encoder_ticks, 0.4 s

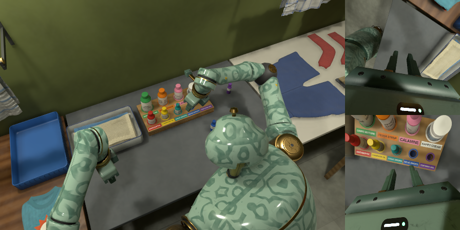R joints 132 40 -75 115 -130 127 23, 560 -149 125, 31 3 -95, 13 -99 1, 37. L joints 154 58 -88 110 -120 151 83, 480 286 191, 1 0 -100, 100 -6 1, 25. Torso joints 58. Base. Camera 63 326 967, 48 -36 -80, -64 -77 -4
3550,2502,1200,3360,565,3492,2312,37,3804,2713,1047,3299,678,3766,2988,25,58,0,0,2048

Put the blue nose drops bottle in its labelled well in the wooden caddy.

3559,2535,1205,3387,625,3547,2306,37,3804,2713,1047,3299,678,3766,2988,25,58,0,0,2048
